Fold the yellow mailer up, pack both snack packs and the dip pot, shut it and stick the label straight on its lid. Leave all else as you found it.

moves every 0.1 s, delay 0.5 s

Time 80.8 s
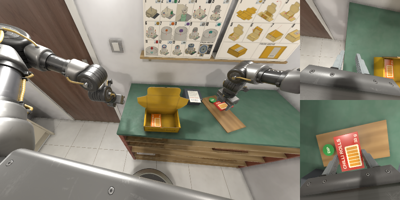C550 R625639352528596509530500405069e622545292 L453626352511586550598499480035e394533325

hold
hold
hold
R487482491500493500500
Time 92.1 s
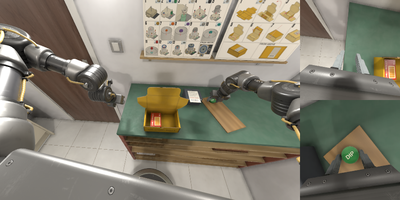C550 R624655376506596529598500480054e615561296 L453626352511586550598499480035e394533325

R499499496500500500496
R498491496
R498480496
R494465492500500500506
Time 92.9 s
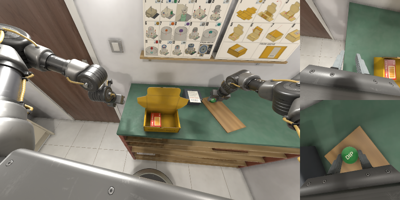C550 R624653376506596529598500481048e616560296 L453626352511586550598499480035e394533325

hold
hold
hold
R499499496
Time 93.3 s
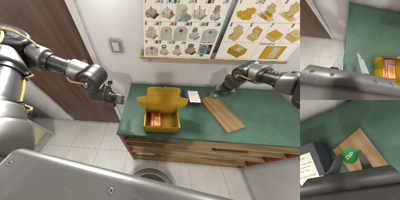C550 R621640374506595529598500482047e621550293 L453626352511586550598499480035e394533326

R499499496
R500499496
hold
hold
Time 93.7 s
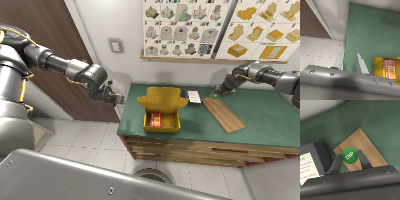C550 R621640373506596529598500481047e620550293 L453626352511586550598499480035e394533325

R499500497
hold
R496495495
R487479487500499500500
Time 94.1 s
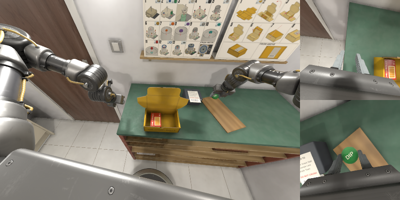C550 R621640373506596529598500481047e621549292 L453626352511586550598499480035e394533325

R476465477500498500500
R466466468500498500500
R459477462500498500500e506480491
R455488459500498500500
R454496458499498500500
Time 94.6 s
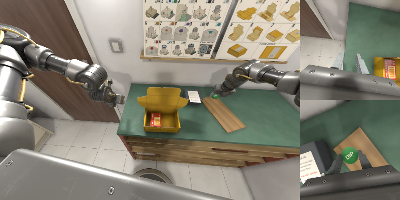C550 R621638372506596529598500481047e621549292 L453626352511586550598499480035e394533325

R453500458499498500500
R453501457499498500500
R453501457499498501500
R453501457499498501500
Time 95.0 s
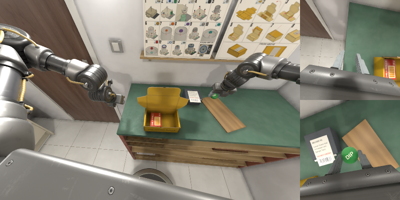C550 R607627361505595530599500484047e627539286 L453626352511586550598499480035e394533326

R453501458499498500500e479495517
R452501459500498500500
R450501460500498500500
R449500463499498500500
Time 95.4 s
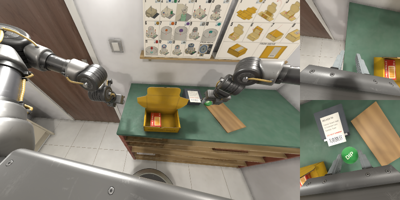C550 R589626345505595530599499487047e628536284 L453626352511586550598499480035e394532325

R448500465499498500500
R447501468499498500500e445492527
R444501470500498500500e435484525
R444501472500498500500e432486521
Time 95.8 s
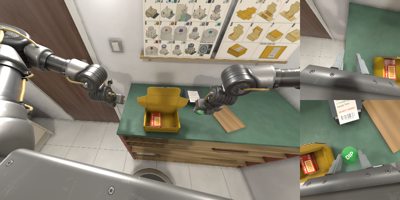C550 R571626330503595530599500489047e622533289 L453626352511586550598499480035e394532325

R444501472500498500500e432493516
R450501474e443499511
R469501483500499500500e467501505
hold
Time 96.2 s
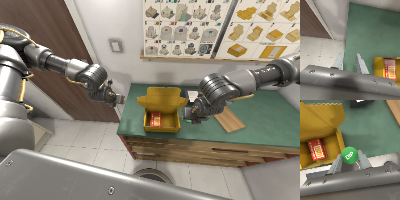C550 R551626318502595530600500492047e604530300 L453626352511586550598499480035e394532325

hold
hold
hold
hold
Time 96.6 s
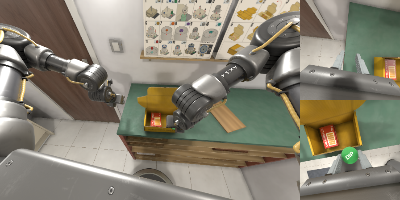C550 R531626308502595530600499494047e575525307 L453626352511586550598499480035e395532325

hold
R498501498
hold
hold
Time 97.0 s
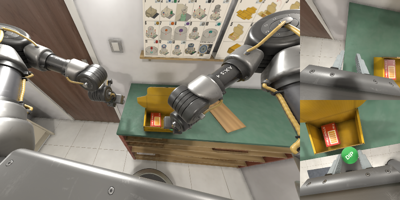C550 R530626308502595530600500495047e570525307 L453626352511586550598499480035e394532325

hold
R501507519
R502515538
R504524549499500501500
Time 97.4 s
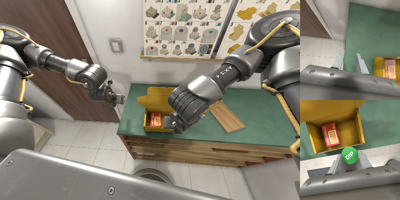C550 R529626308502595530600500495047e571525307 L453626352511586550598499480035e394532325

R504530547
R503538533
R501545518e502541506
R500544506
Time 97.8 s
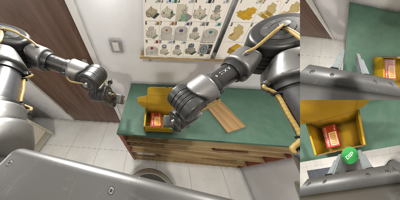C550 R530628313502595530600499495047e572526308 L453626352511586550598499480035e394532326

R499537502
R500528500
R500520499501500500514
R500511499
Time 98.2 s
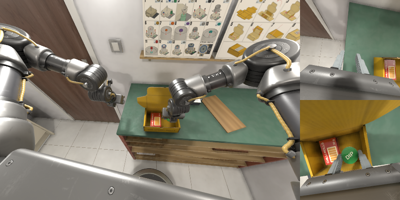C550 R530640328501596528600500495047e580538309 L453626352511586550598499480035e394532325

hold
hold
hold
hold
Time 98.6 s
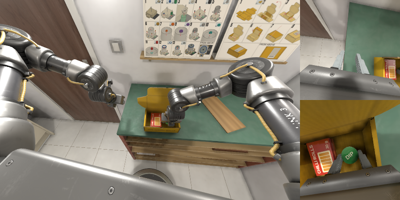C550 R531654330501596529600500495047e579551311 L453627352511586550598499480035e394533325

hold
hold
hold
hold
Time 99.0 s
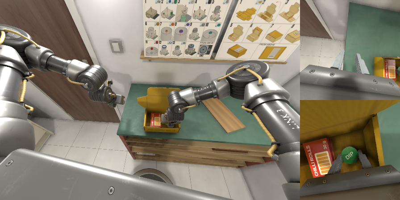C550 R531656330501596530600500495047e579554311 L453627352511586550598499480035e394533326

R500501498
hold
R501501498
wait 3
R500486498 L508491495497511504500
R501470497 L517481492494522507500
